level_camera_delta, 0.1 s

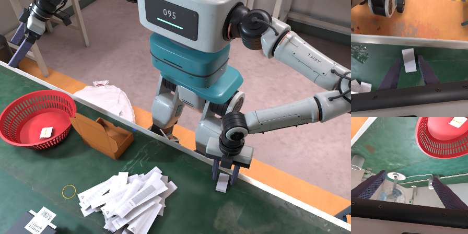R -559 609 857, -69 70 -20, 28 1 -96, 128. L 148 855 504, 0 100 0, 95 0 -32, 46. Base. Camera 881, -1 74 67, 100 1 0

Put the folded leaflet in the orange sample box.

R500500500 L500509500500500500500 B500500500
